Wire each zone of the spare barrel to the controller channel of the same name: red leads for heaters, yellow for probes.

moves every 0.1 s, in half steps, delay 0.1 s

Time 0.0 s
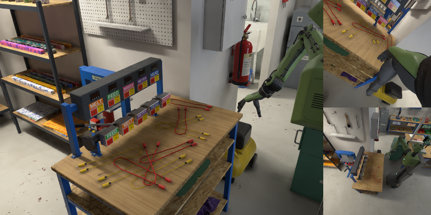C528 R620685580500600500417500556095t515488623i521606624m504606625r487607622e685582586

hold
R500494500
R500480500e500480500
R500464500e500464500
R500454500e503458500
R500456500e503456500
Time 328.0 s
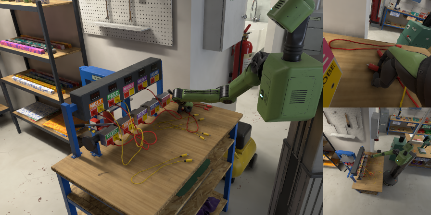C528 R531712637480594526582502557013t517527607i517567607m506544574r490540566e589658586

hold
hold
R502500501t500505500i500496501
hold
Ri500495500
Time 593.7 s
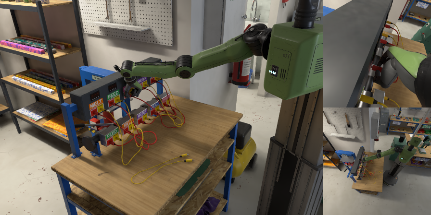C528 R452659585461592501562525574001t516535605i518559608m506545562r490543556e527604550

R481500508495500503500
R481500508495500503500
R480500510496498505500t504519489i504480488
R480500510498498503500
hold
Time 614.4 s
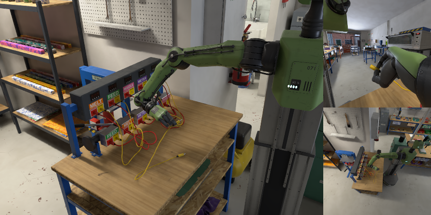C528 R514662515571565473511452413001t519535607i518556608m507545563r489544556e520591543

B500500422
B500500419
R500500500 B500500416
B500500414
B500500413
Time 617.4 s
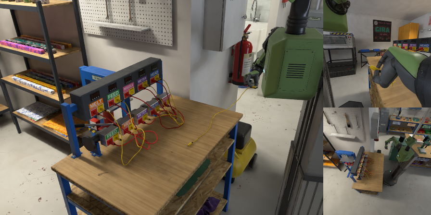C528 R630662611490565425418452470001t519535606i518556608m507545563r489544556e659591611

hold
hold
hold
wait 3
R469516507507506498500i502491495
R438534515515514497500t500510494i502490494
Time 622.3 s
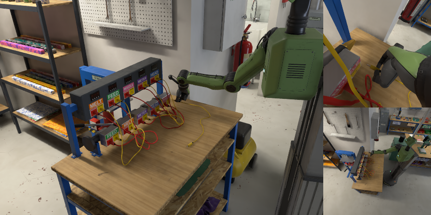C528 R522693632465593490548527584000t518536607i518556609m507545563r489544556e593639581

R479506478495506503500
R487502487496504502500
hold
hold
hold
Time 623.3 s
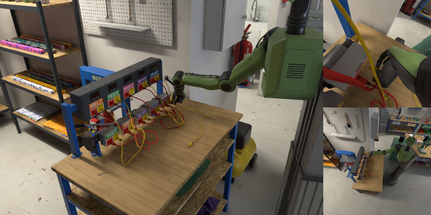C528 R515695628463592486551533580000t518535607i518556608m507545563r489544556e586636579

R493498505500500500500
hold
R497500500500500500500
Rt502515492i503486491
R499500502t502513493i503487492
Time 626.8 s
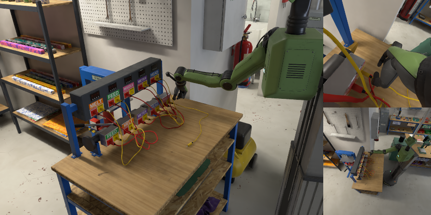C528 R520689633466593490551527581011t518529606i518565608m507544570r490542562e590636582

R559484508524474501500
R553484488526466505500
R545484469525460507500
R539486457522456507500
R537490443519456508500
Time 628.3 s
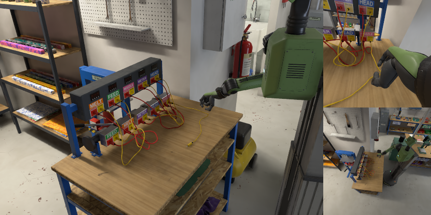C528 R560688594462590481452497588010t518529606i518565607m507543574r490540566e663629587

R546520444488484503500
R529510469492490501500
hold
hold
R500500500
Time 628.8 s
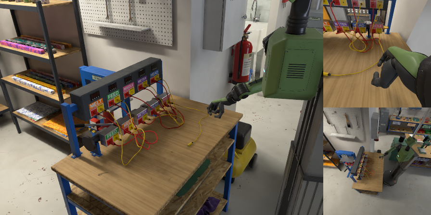C528 R569692581463588469441504581010t518529606i518565607m507543574r490540566e672625584

B500500501
B500500508
B500500522
R497500500500500500500 B500500539
B500500553
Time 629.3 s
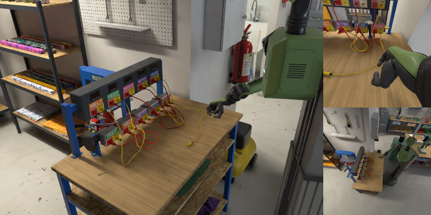C528 R567692580464588468439504579010t518529606i518565607m507543574r490540566e669625585

R497500498 B500500563
B500500570
B500500573
B500500572
B500500568
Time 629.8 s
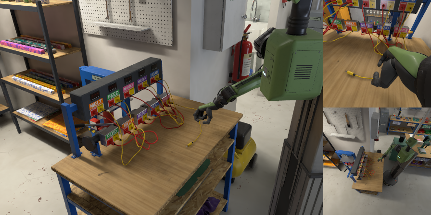C528 R548692562472588461423504563010t518529606i518565607m507543574r490540566e647626591

B500500559
B500500548
B500500533
R502500501 B500500517
hold
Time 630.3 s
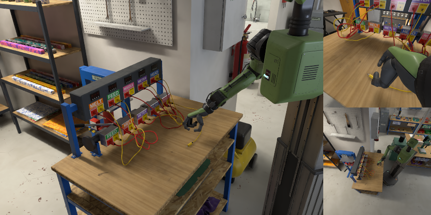C528 R535692544481588456412504547010t518529606i518565607m507543574r490540566e626626592

hold
hold
R500500500
hold
hold
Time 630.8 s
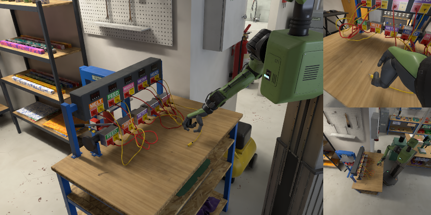C528 R535692543481588456411504546010t518529606i518565607m507543574r490540566e625625592

R500502500
R500512500e500512500
R500528500e500528500
R500542500e501542498
R498548499e504548495
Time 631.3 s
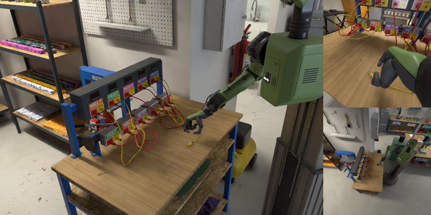C528 R535696544481588456411504546010t518529606i518565607m507543574r490540566e625628592

R498544499e500546500
R500530500e495532506
R500512500e497512508
hold
hold
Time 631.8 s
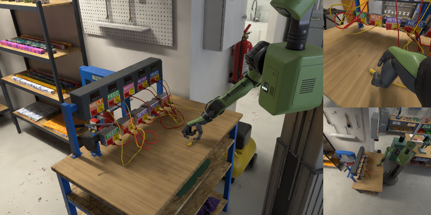C528 R535704544481588456411504546010t518529606i518565607m507543574r490540566e625638592

hold
hold
R497508495499500502500
R495518491499500504500
R495526491
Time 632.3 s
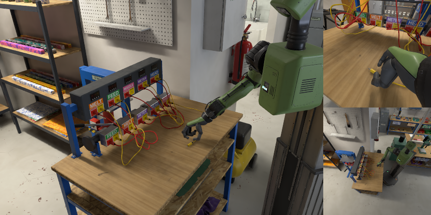C528 R535705543481588456411503546010t518529606i518565607m507543574r490540566e626638591

R496530492499502502500
R497528495497504500500
R497522498497504500500
R498514499
hold
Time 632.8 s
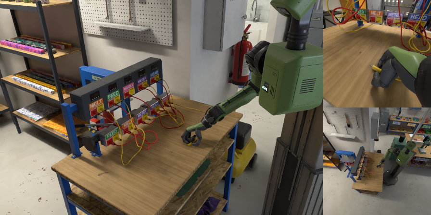C528 R534712541478586455412503548010t518529606i518565607m507543574r490540566e629646583

hold
R502498501t500504500i500497501
Rt500505500i500496501
Ri501495500
Ri501495500
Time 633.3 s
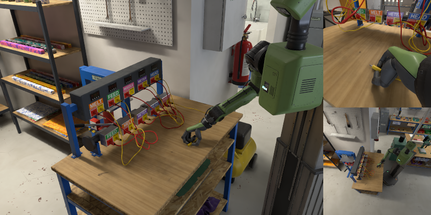C528 R534712542478586455412503548005t518532606i518562608m507543574r490540566e629646583

Ri501495500
Rt500501500i500495500
Rt500500499i500498499
Rt501506496i501494496m500500498r500501498
R500500500t501512493i502489492m500500497r500500497
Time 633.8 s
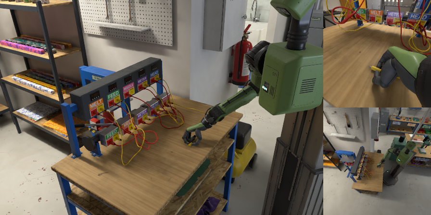C528 R534712542478586455412503548002t518533607i518558608m507543574r490540566e629646583

Rt502514493i503488492m500500497
Ri503486492m500500497r500500497
Rt502513494m500500497r500500497
Rm500500497
Rt502514493m500500497r500500497
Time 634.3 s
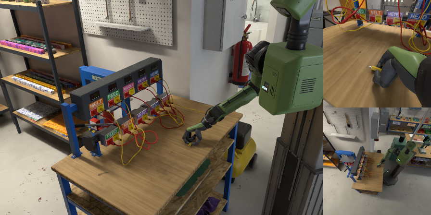C528 R534712542478586455412503548000t517535605i519556607m507543569r491540561e629646583

hold
Rm500500497r500501497
hold
R497482500503498500500t503519488i504482487m500501497
R492448504506496499500t503520488i504481486r499501499
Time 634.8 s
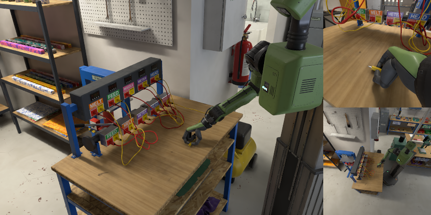C528 R534711542478587455412503548000t517535605i519556608m507543565r490541557e629646583

R477422507508502499500t503521487i505479485
R455412516514514498500m500501499r499501499
R442408523517524501500
R441406527516530502500
R440408532512536507500
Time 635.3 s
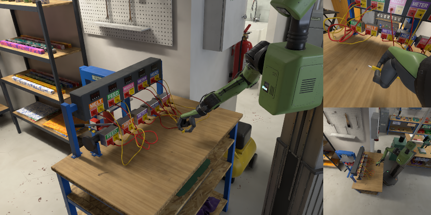C528 R526693545475591465416498555000t517536606i519556608m507545563r489542556e617639593

R438414538508542509500
R436426546503548510500
R435438551497550510500
R435450554495550509500
R438458556492552507500
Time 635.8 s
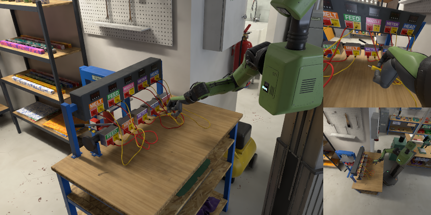C528 R507671558457589484448490585000t517536606i519556608m507545563r489542556e600642591

R443464557491552505500
R447468555489550504500
R449470552486550505500
R451470550485550503500
R450468547485548503500
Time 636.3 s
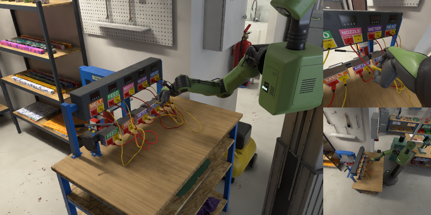C528 R493663570450586496487498599000t517536606i519556608m507545563r489542556e582647582

R450468545483548502500
R448472543480546502500
R447476542478546498500
R446488539477544494500
R450502535476540492500
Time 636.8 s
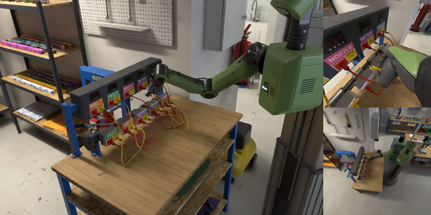C528 R477655583450586503534517592000t517536606i519556608m507545563r489542556e561643572

R452512529476530489500
R456512524480518487500
R462508519483508489500
R470506515486504492500
R480504510491502495500
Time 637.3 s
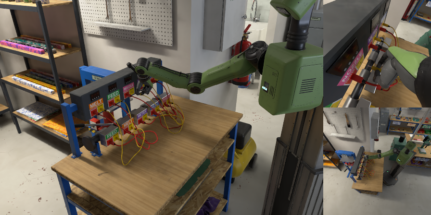C528 R466658589458591496554528580000t517536606i519556608m507545563r489542556e543631564

hold
hold
hold
hold
hold
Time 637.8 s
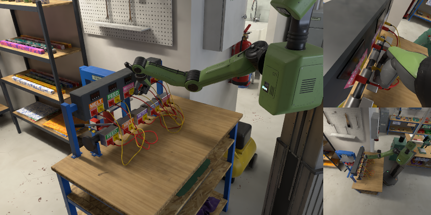C528 R464658590460591492555530578000t517536606i519556608m507545563r489542556e540627562

hold
R496498505498500499500
R491496508497500500500
R490496510t504520488i505480485r500501500
R494498508
R495498506499500502500
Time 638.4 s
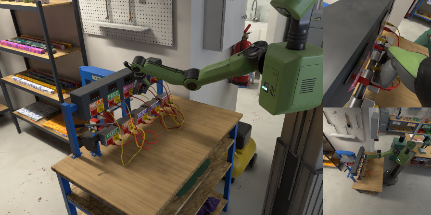C528 R462658592460591491555531578000t517536606i519556608m507545563r489543556e538625562

R493498505
R491498505499500502500
R493500505
R496500502
R499498502500500500500
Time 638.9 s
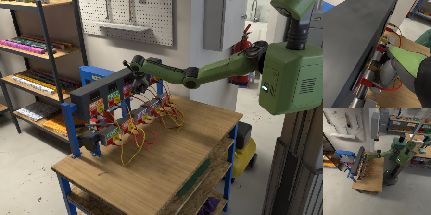C528 R461658593459591490554533577000t517536606i519556608m507545563r489543556e537623562

hold
hold
R496500502
R493500502499500502500
R489500504
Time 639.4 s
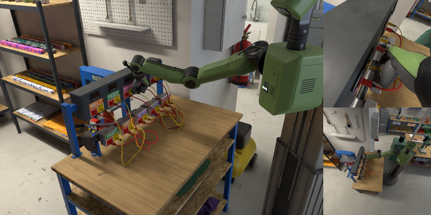C528 R460658593459591490554533577000t517536606i519556608m507545563r489543556e537623562

R487500507498500503500
hold
hold
hold
R492500504
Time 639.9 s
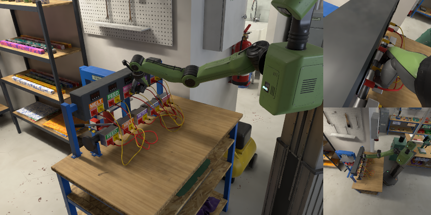C528 R459658594458590489554535577000t517536606i519556608m507545563r489543556e536621562

R489500507497500500500
R487500507
R485502509499498502500
R484502510498498503500
R484502510
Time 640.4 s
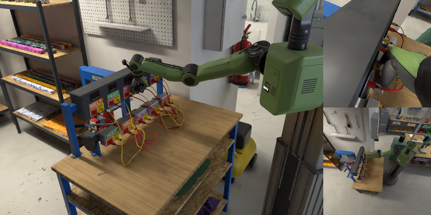C528 R458658594458590487554536576000t516536606i519556608m507545563r489543556e535619562

R487500507
hold
hold
R495500503502500501500t503515491i503484490
R500500500503500500500t501505497i501494497
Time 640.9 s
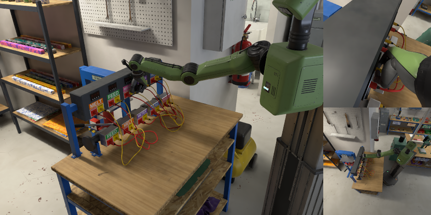C528 R458658595457590487554537576000t516536606i518556608m507545563r489543556e534618562

R500500500t500499500i500501500
R500498500501498498500t500498500i500502500
R508488499502498497500t500496500i500503500
R517478498504500495500t500495500i499503499
R526472495504500495500t501496500i499506499m500499505r500498504
